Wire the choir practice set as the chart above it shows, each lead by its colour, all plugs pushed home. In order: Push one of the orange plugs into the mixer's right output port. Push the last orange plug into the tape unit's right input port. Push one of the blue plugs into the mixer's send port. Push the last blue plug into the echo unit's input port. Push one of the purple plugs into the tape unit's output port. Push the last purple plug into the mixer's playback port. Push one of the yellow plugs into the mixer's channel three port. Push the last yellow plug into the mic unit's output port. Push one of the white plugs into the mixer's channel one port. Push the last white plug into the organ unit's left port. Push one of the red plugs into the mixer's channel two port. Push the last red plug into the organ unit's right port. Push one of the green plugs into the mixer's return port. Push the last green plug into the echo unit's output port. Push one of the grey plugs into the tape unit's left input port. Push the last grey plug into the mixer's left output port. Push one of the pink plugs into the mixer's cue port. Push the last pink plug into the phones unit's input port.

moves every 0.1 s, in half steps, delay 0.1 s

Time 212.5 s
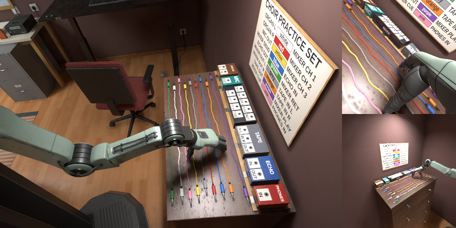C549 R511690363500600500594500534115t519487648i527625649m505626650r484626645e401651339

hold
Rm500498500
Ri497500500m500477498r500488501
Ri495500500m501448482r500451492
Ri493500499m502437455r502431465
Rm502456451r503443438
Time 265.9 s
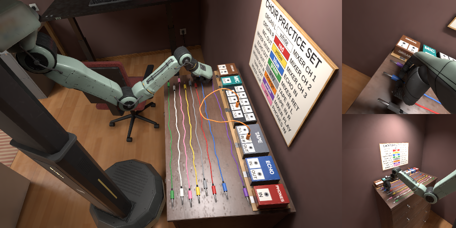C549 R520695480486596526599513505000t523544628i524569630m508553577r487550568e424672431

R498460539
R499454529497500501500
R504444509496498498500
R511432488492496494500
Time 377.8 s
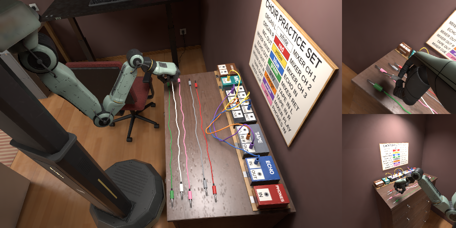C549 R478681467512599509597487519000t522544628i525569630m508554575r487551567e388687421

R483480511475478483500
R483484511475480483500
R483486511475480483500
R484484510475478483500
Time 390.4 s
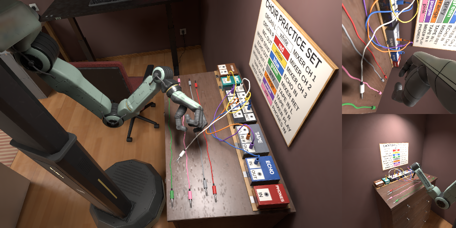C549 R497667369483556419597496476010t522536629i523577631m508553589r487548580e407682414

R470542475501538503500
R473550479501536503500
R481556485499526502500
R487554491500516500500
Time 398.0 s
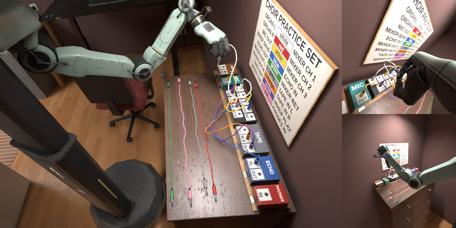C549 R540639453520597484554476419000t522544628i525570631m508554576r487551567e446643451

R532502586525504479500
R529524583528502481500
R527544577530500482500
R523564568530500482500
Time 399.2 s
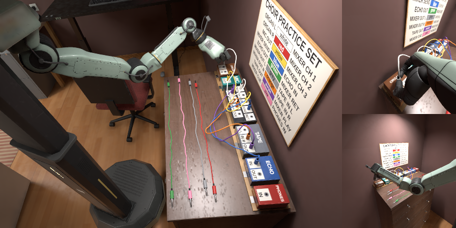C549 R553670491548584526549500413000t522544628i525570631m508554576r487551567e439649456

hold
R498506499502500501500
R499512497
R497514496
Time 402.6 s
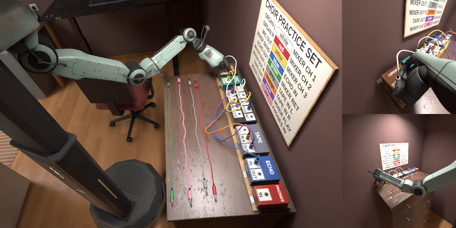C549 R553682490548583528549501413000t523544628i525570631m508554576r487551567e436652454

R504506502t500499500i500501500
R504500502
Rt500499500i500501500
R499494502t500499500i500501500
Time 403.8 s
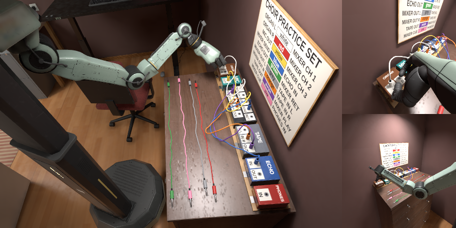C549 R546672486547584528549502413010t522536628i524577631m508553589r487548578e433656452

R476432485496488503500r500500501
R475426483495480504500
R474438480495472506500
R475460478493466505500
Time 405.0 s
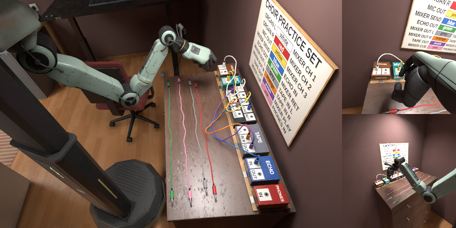C549 R523662469518593533592496461010t522536628i524577630m508552589r487548580e425670435

R468554474491464504500
R472554476491464504500
R475564478491466504500
R480572483491468504500
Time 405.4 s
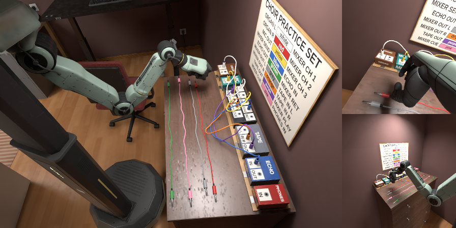C549 R515675463507595529599497488010t522536628i524577630m508552589r487548580e418676427

R486572488494476503500
R492562494497488501500
R497538496
hold
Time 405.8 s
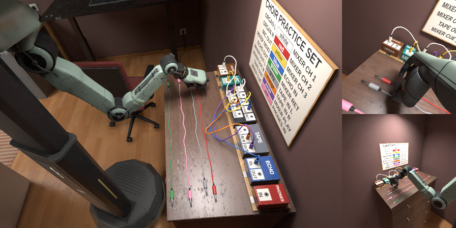C549 R512690461501597526600499503010t522536628i524577630m508552589r487548580e411680422

R500500500500500500500
hold
R499500502t500501500i500498500
R499506515t500500501i500499500
R500514527t500505499i500496498m500500499r500500499
R499522529t500501500i500499500m500500501r500500501
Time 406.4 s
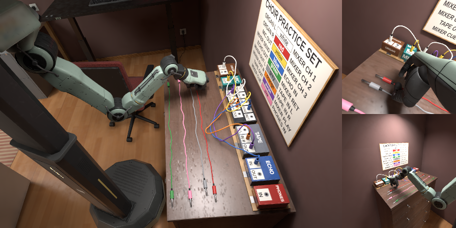C549 R512691462501597526600498503009t523536628i524576630m508552589r487548580e410680422

R499526524m500500501r500500501
R500524513t500504498i501495498m500500498r500500498
R500520504t500499500i500499500m499500500r500500499
R500516500t499500500i500499500
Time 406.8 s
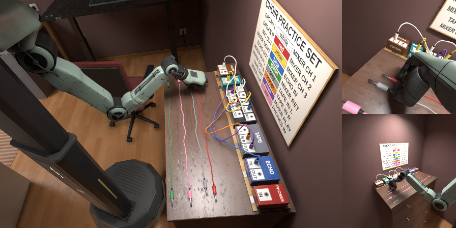C549 R512696467500597526600499503005t523539628i524573630m508552589r487548580e409681423

R500512500t500504499i500496499m500500499r500500499
Rt500501501i500501501m500500501r500500501
hold
Rt500498502
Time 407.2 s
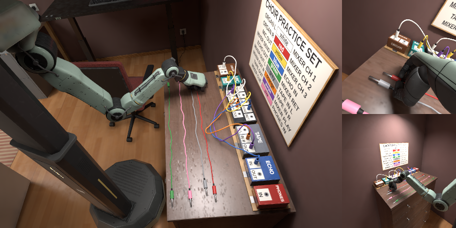C549 R512698467501597526600499503001t522541627i524571629m508552588r487548578e408681423

Rt500498501
hold
hold
hold
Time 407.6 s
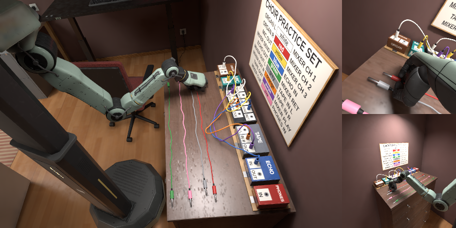C549 R512698467501597526600498503005t522539629i524573631m508552590r487548580e408681423

Rt500502500i500499500
Rt500506500i500495500
hold
Ri500495500
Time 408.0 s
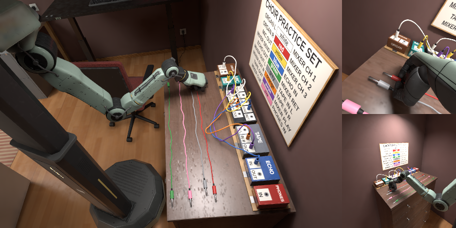C549 R512698467501597526600498503002t522541629i524572631m508552590r487548580e408681423

Rt501506497i501493497m500500498r500500499
Rt502514492i503486492m500500496r500500496
Rt503521487i505480487
Rm500500496r500500496
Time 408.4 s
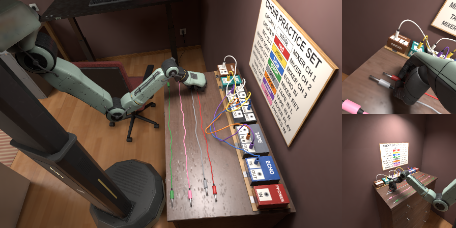C549 R512698467501597526600498503000t522543629i524569631m508552588r487548578e408681423

Rm500500496r500500497
Ri504480488m500500496r500500497
Rm500500496r500501497
hold
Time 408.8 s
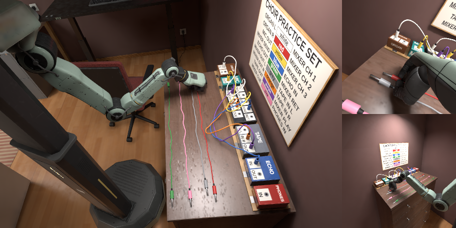C549 R512698467501597526600498503000t522544628i524569631m508552583r487548573e408681423

Rt503520488m501500496r500501497
hold
R500492500m500501497r500501497
R499482502
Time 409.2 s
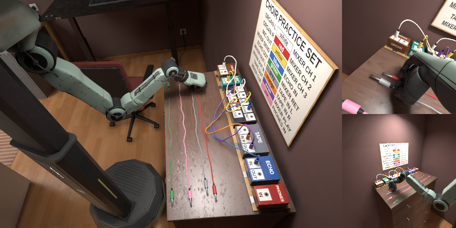C549 R512698467501597526600498503000t523544628i525569631m509552578r487550570e408681423

R498476517
R499474533m500501499r500501499
R499472540
R499474540
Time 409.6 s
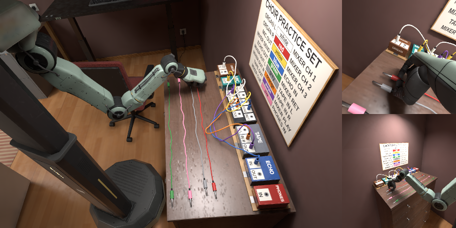C549 R512694471501597526600498503000t523544628i525569631m508554576r487551568e410680425

R499474540
R498472538
R500460522498500499500
R503444506496498498500
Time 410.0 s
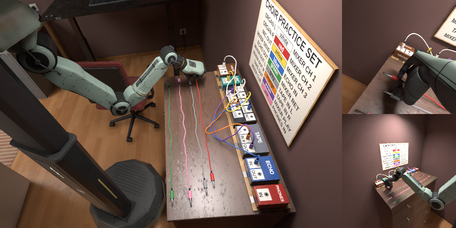C549 R512688479501597526600498503000t523544629i525569631m508554576r487551567e413678430

R512426490488498494500
R524414481479496489500
R530420477473494486500
R533434476470494484500
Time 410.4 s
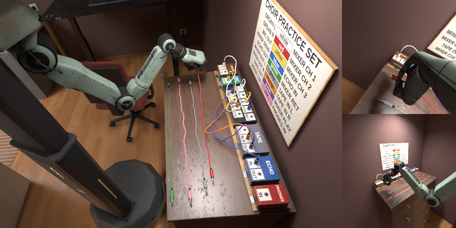C549 R515672478506598517600493505000t523544629i525569631m508554576r487551567e421673434

R535448476467494485500
R539454473467494485500
R541456469467494485500
R544460467467496485500
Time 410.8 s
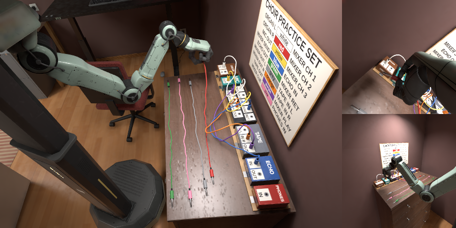C549 R523660471517598494598484513000t523544629i525569631m508554576r487551567e428666439

R548462464467496485500
R549462462466496487500
R550464461466498487500
R552464462464498486500
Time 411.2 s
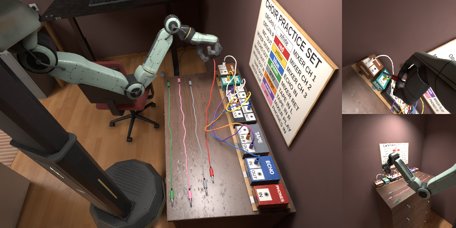C549 R534651462527592471595479521000t523544629i525569631m508554576r487551567e434661441

R553464460464498486500
R553464460466498487500
R549472458465496489500
R546480459465496489500
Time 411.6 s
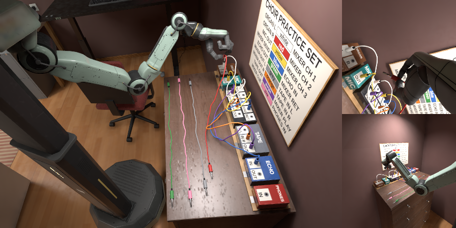C549 R547642452536578448593476528000t523544629i525569631m508554576r487551567e438657442

R544492460467496490500
R541504460466494491500
R536518465464492495500
R533532467463492497500
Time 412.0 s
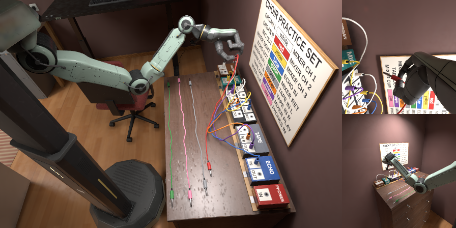C549 R557639442542559431590479537000t523544629i525569631m508554576r487551567e440656440

R528546467465492498500
R526558468465490498500
R525572470467490499500
R521586473469492499500
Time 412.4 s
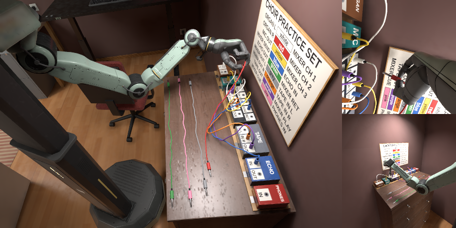C549 R564647435547538421588489547000t523544629i525569631m508554576r487551567e438659437

R515582481476494499500
R507570490487494500500
R502542496
hold
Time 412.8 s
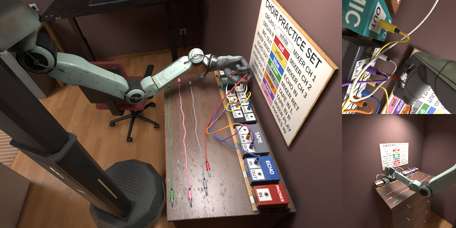C549 R568663430551523417585498552000t523544629i525569631m508554576r487551567e434664433

R498502499500500500500
hold
R499500502
hold
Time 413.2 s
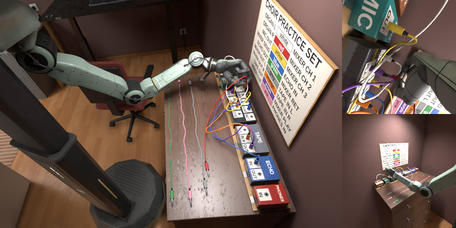C549 R568665430551523417585499553000t523544629i525569631m508554576r487551567e433664433

hold
hold
R500504500
R500510500
R500516500
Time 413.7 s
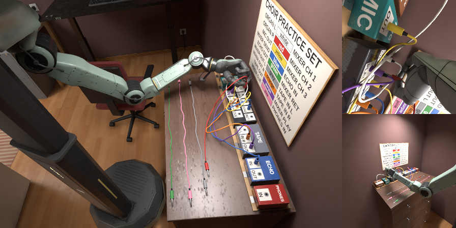C549 R568665430551523417585498553000t523544629i525569631m508554576r487551567e433664433

R500518500502500501500
R500516500
R500514500
R500512500
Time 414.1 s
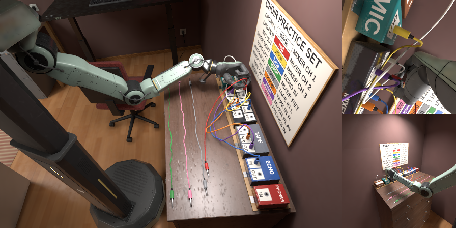C549 R568669430551524418585498552000t523544629i525569631m508554576r487551567e433665433

R500512500
R498510499
R497508501
R499504502
